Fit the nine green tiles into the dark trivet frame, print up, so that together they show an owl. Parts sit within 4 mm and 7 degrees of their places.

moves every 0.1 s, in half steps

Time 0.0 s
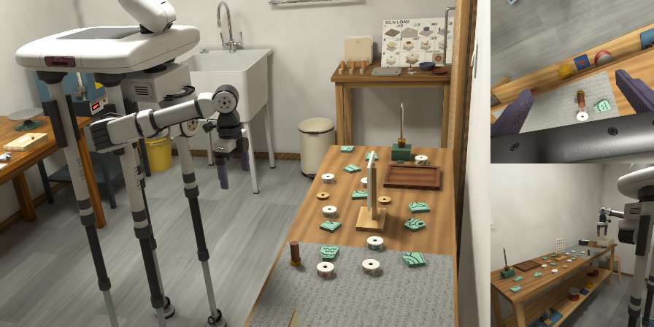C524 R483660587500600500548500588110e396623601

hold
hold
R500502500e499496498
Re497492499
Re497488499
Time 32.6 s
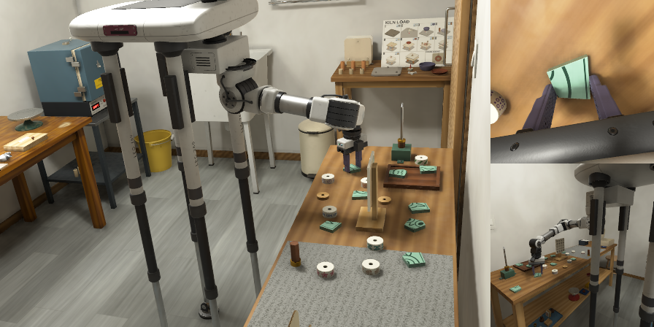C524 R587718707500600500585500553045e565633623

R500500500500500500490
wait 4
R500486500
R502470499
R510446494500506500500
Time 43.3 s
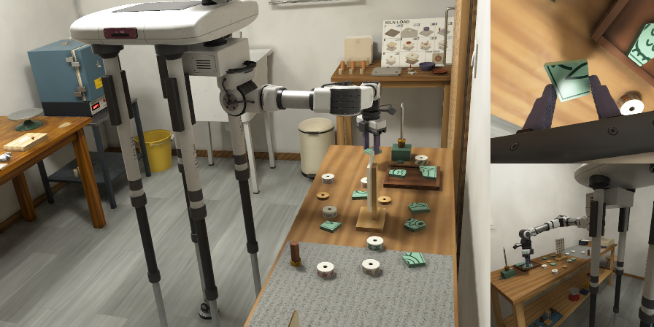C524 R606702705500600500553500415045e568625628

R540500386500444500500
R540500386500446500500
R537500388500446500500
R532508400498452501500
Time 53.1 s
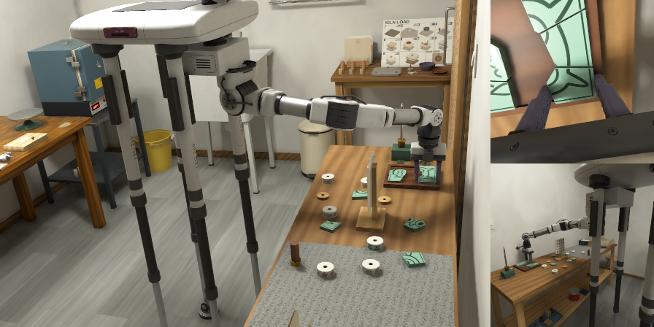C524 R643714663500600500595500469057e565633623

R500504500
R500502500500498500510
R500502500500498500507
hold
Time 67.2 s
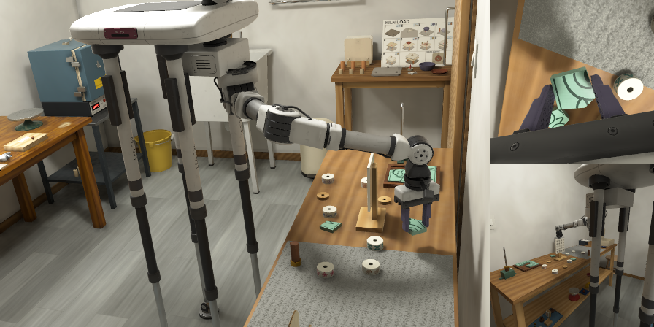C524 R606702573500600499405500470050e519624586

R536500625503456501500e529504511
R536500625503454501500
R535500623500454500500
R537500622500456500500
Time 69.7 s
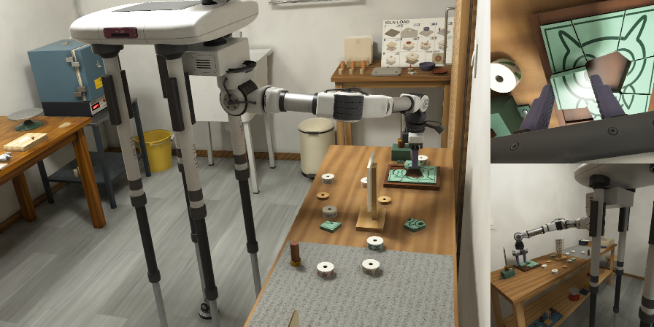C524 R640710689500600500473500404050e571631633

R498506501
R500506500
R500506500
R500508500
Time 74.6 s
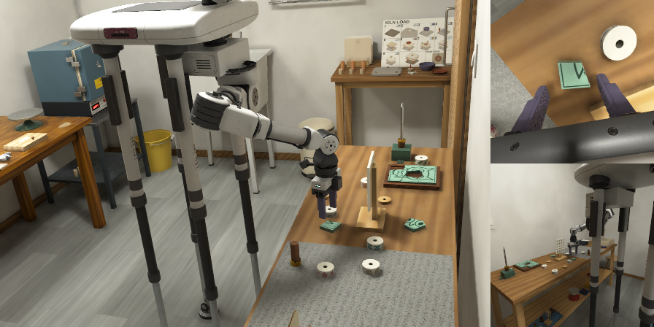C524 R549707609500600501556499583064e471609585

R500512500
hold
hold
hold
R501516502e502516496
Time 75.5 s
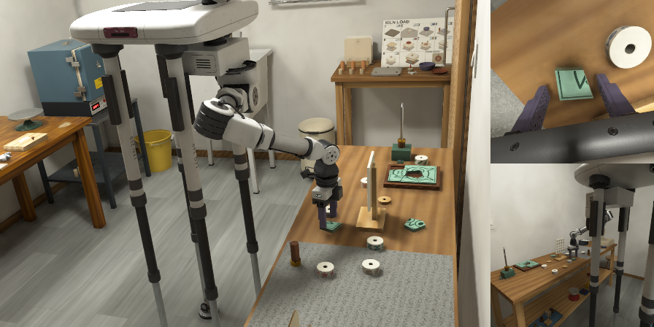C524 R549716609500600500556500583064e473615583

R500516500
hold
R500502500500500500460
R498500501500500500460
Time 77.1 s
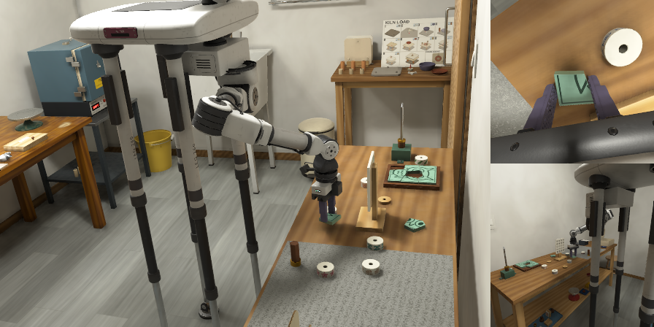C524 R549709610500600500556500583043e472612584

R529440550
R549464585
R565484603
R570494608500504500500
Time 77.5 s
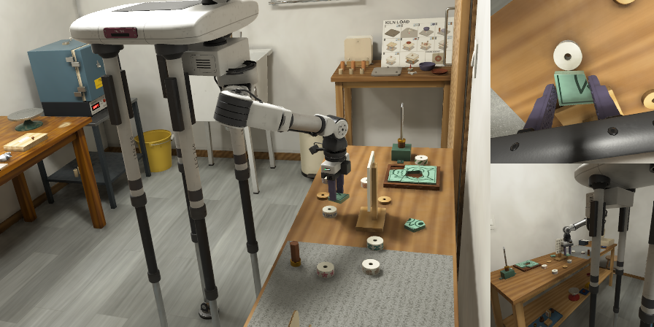C524 R560702629500600500556500583043e487608583

R570498600500530500500
R568500592500560500500e618532512
R566502586501580497500
R565502580501590497500
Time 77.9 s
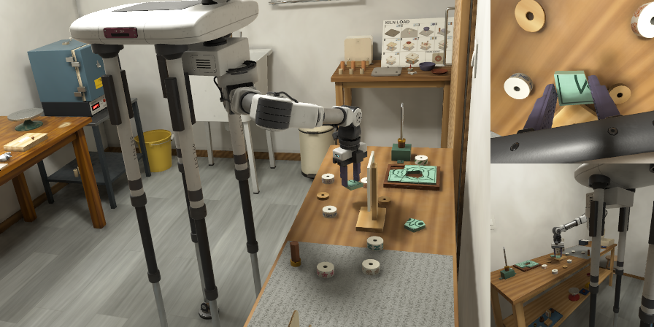C524 R573702646499600500583501556043e513614585

R563500577499592498500
R565500576500592500500
R567500572502594499500
R569500571501594497500
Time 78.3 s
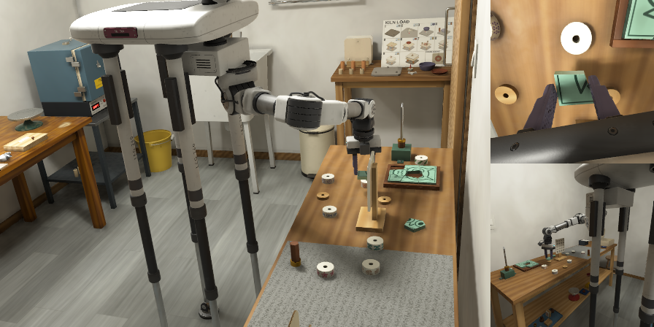C524 R590702664499600500598501481043e534619594

R572500567499594498500
R573500566499592498500
R575500565499592498500
R575500565499592498500
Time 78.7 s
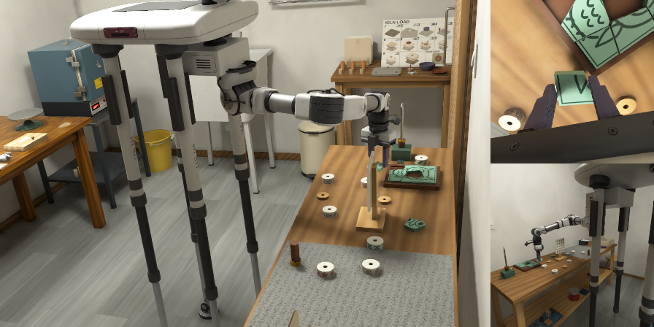C524 R606702678499600500564500423043e552622606

R576500562499594498500
R578500559499592498500
R578502554501590497500
R570508549501582497500
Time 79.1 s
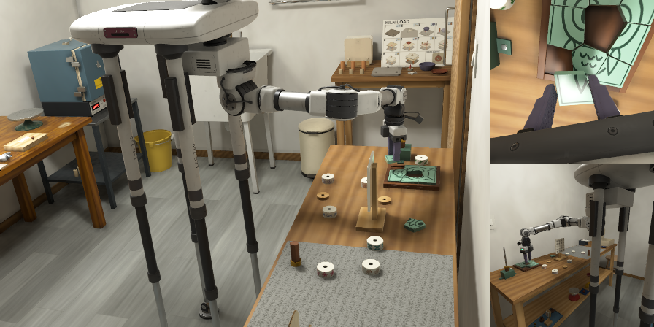C524 R623703691499600500501500400043e564625622

R547524533499556498500
R522538515499530498500
R506534503502512499500
R502520499502504499500
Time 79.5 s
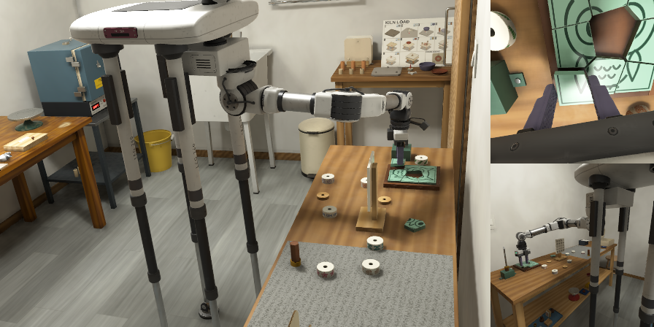C524 R628709694500600500480500402043e569630629

R499508498
hold
hold
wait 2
R499502498
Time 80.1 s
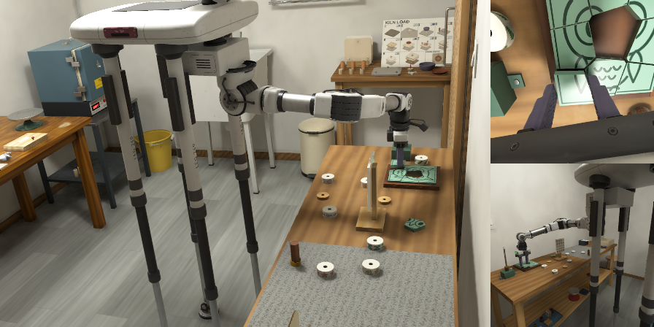C524 R627710694500600500480500402043e569630629

R497504499
R497506499
R498506501500502500500
R500510500
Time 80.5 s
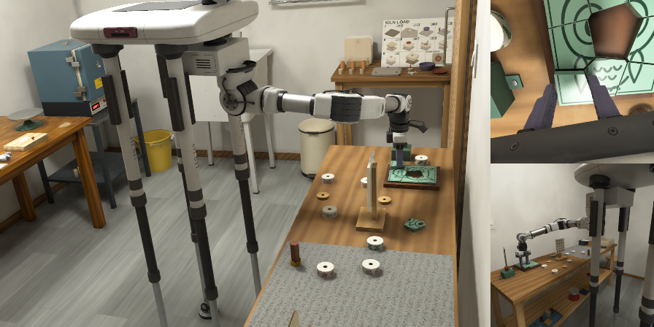C524 R627711694500600500479500402043e568631628

R500512500
R500512500
R498508501
R497506499
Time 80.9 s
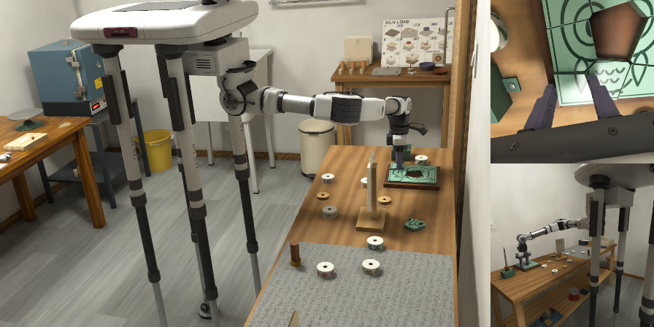C524 R627713694500600500479500402043e569632629

R500504500498500501510
R500500500498500501507
hold
hold
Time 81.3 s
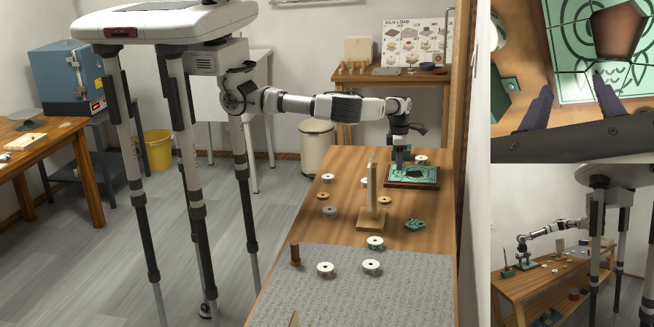C524 R627713694500600500479499402053e569632629

hold
hold
hold
hold
R500488500
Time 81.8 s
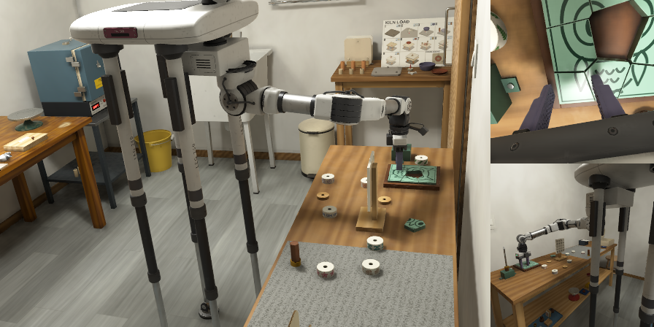C524 R627713694500600500479499402050e569632629

R502472496502498499525
R510454481502486499500
R517446458500474500500
R528460426501456502500
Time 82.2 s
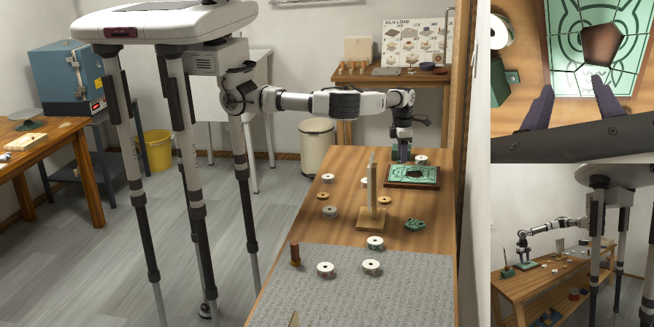C524 R629704688500600500493500400057e567627626

R535482394501442502500
R532496380500436500500
R524500377500436500500
R514500376500436500500
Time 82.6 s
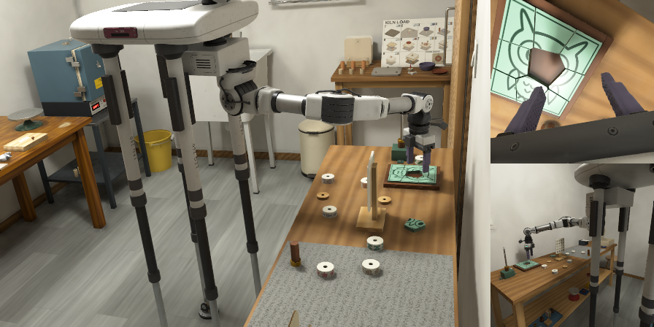C524 R635702662500600500539500408075e561627617

R505500374500434500500
R495500376500434500500
R484500377500438500500
R472500380500454500500
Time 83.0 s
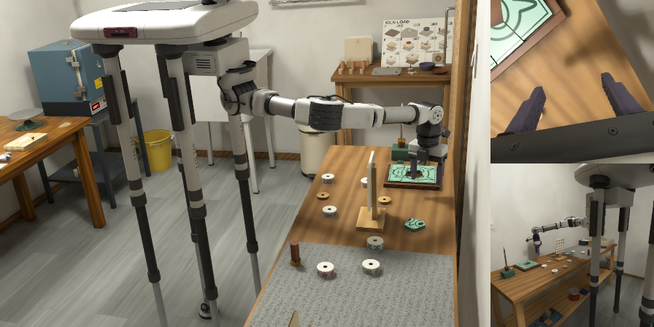C524 R633702635500600500576500435075e551627606

R463500380500472500500
R453500384498486501500
R444500389e435500452
R442500400e433502456
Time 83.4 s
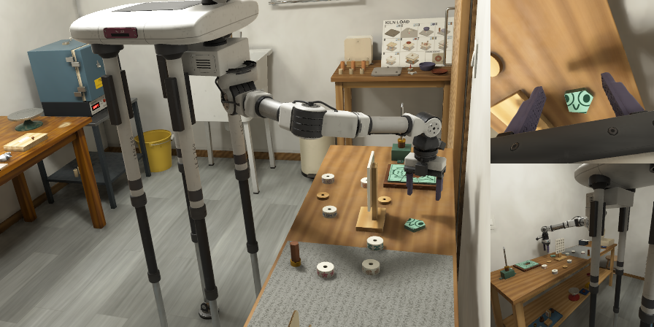C524 R624702613500600500582500443075e537626595

R445502414
R458512439
R472524463
R486528485
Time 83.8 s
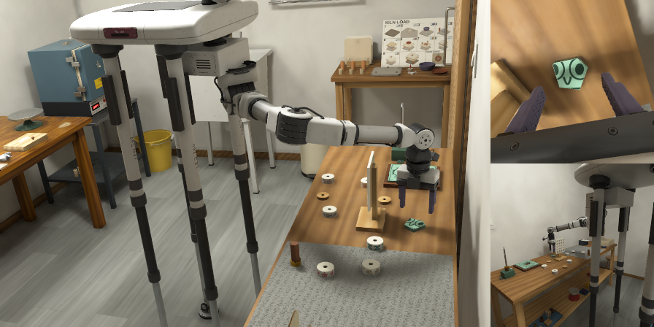C524 R614706598500600500582500442075e527627589

R497522495
R500512500
hold
hold
hold
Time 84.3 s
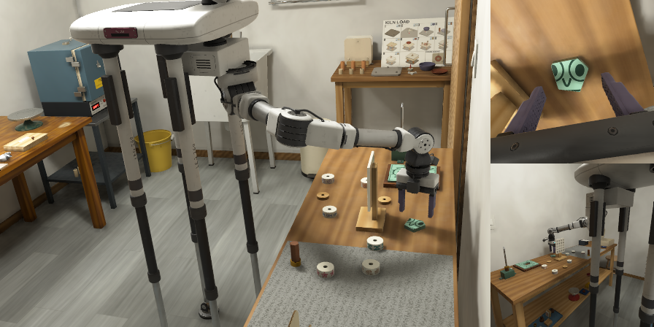C524 R614708598500600499582500442075e527629589

R500516500
R500534500502500499494
R500540500
R498536501
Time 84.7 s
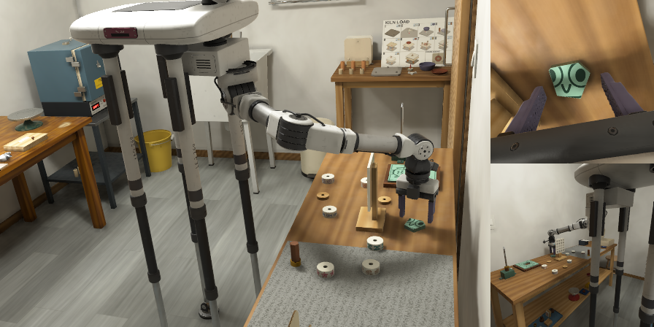C524 R614714598500600500582500442069e527632590

R499526503
R501514502
R500506500
R499504498500500500460
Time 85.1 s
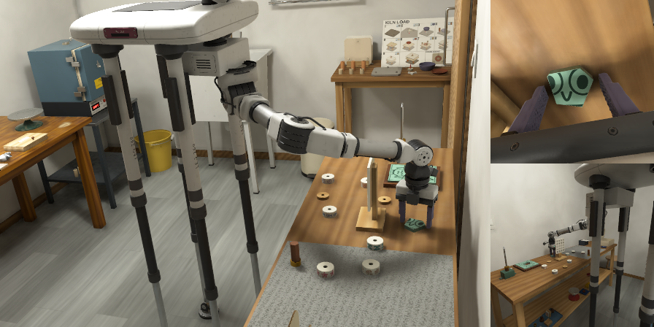C524 R614717599500600500582500442069e527634590

R499502498500500500460
R499500498500500500460
R499500498498500501490
R499500498498500501490
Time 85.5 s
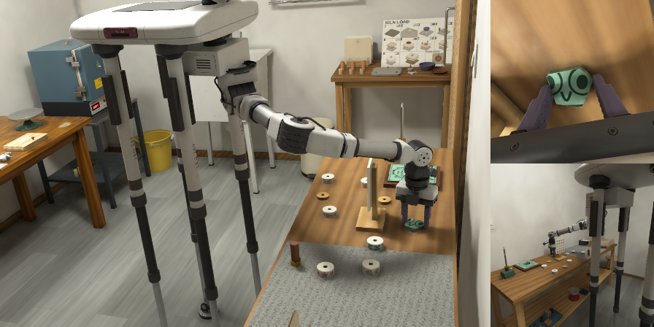C524 R614718598500600500582500442054e527634590

R500500500500500500490
hold
hold
hold
hold
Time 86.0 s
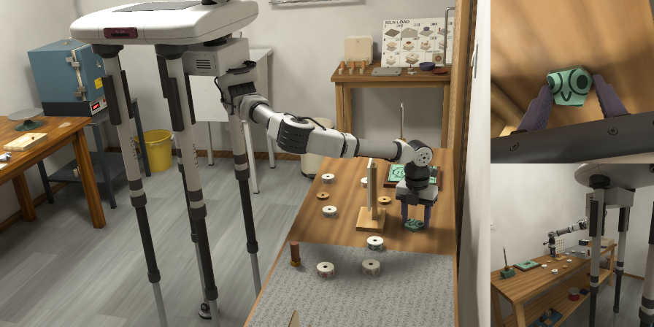C524 R614718598500600500582500442054e527634590

R500486500
R501470502
R508448509
R519434524
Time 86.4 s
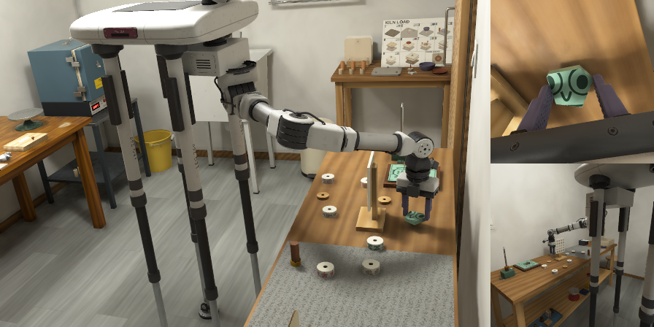C524 R615710600500600500582500442054e527631590

R538442557
R553460587
R557482606
R555494609500504500500
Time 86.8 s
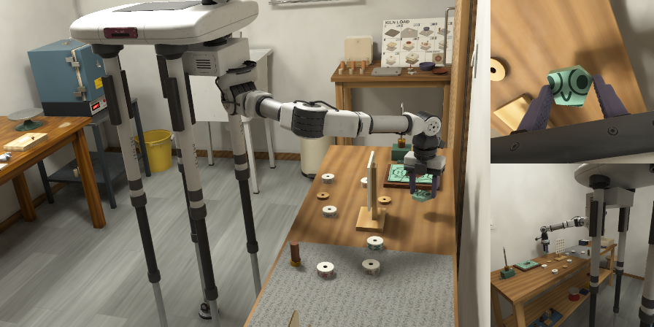C524 R626702619500600500582500442054e538626596

R548498613500524500500
R541500617500548500500
R533500620499564498500
R525500622499574498500
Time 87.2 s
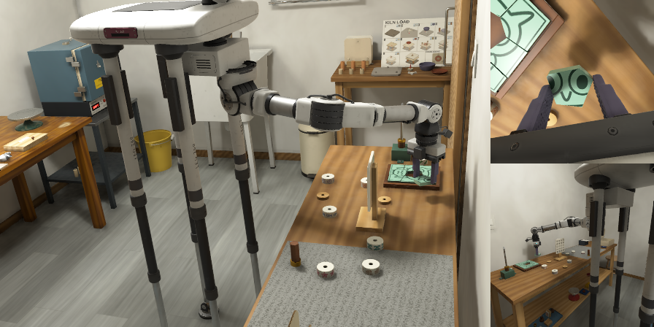C524 R634702644500600500554500416054e552627607

R518498622499578498500
R509500619500576500500
R503506609500570500500
R499514593500562500500
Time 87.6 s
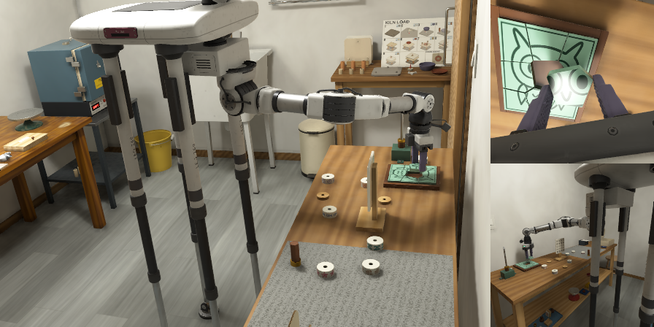C524 R636703669499600500503500400054e562627618

R499526561499544498500
R498534532499524498500
R500530512502512499500
R500518504
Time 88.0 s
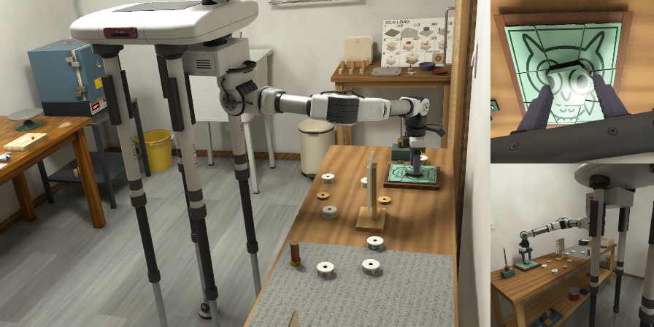C524 R636709676500600500486500401054e565630623

R500508500
hold
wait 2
R500500500
R502504499
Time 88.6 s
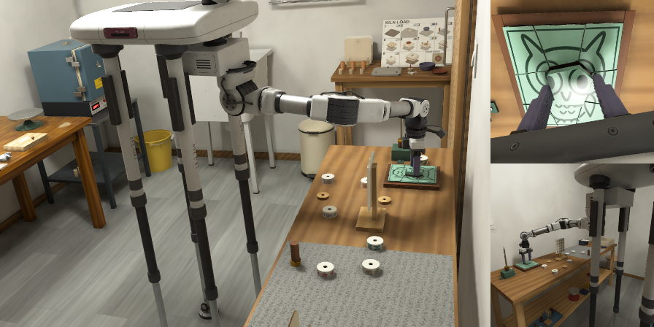C524 R636710676500600500486500401054e565630623

R502508499
R500510500
R500510500
R500510500
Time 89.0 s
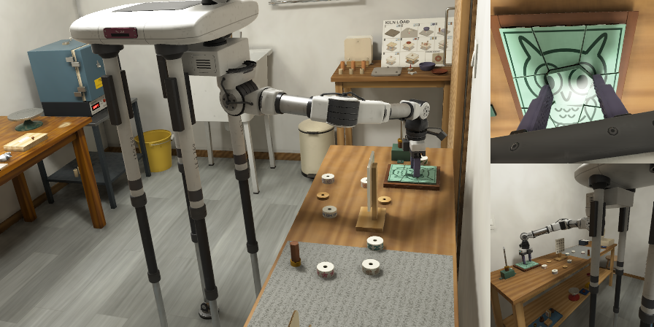C524 R636712676500600500486500401054e565631624

R500508500
R500506500
R500502500500500500510
R500500500500500500507
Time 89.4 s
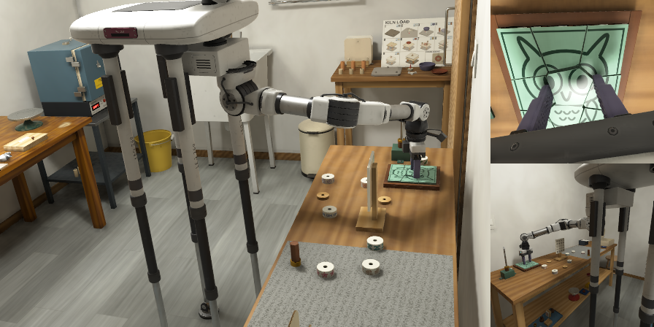C524 R636713676500600500486500401054e566632624

R500500500
hold
hold
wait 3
R500486500
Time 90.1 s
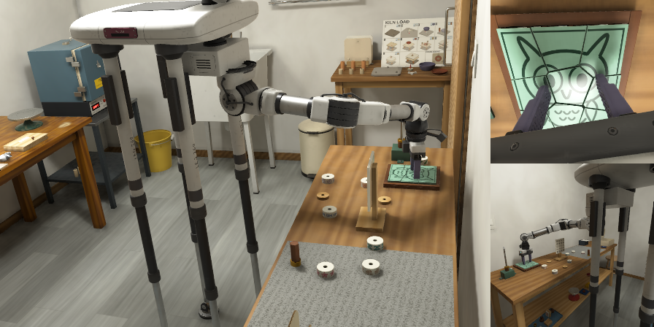C524 R636713676500600500486500401061e566632624

R500470500500500500540
R500452500500500500540
R500438500500500500540e500474496
R504424500500500500540e497470495
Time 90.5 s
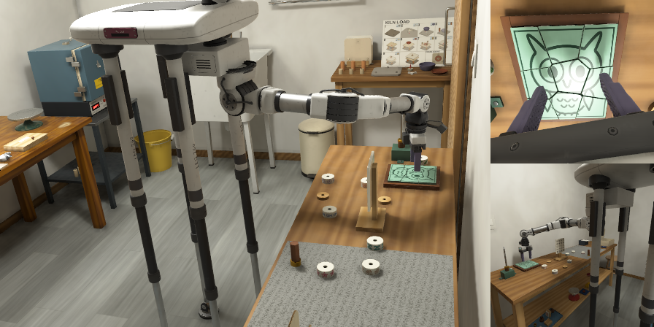C524 R636706676500600500486500401071e565627623

R506418499500500500532
R511426498
R514444496
R519470496
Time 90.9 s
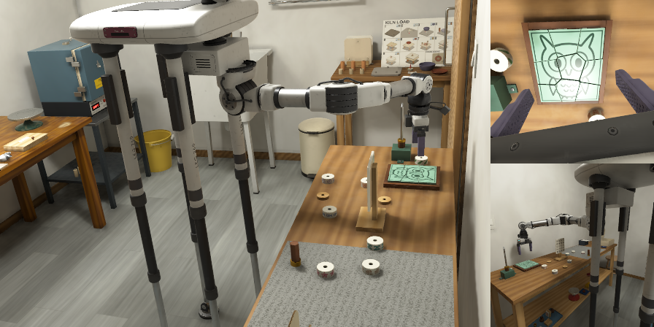C524 R638688675500600500486500401110e565620623

R521490497
R515500498
hold
hold
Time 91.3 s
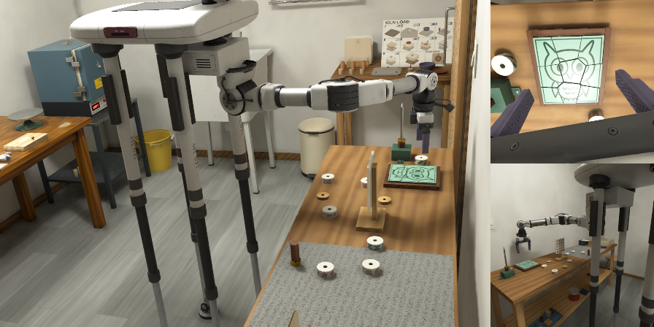C524 R641687675500600500486500401110e566620625

hold
hold
hold
hold
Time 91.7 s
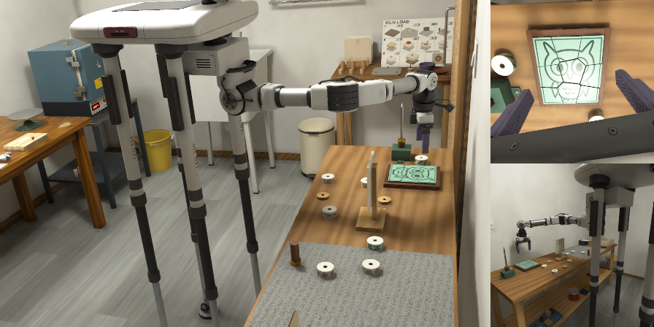C524 R641687675500600500486500401110e566620625

hold
hold
hold
hold
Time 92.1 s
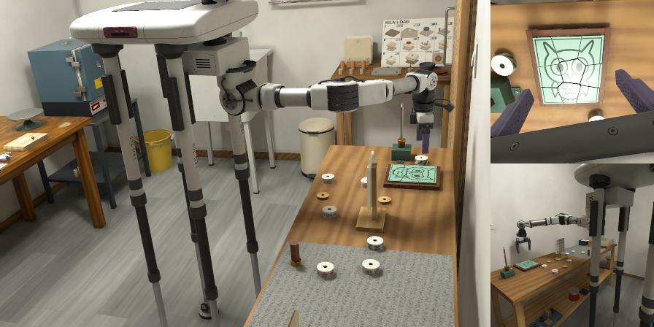C524 R641687675500600500486500401110e566620625

done
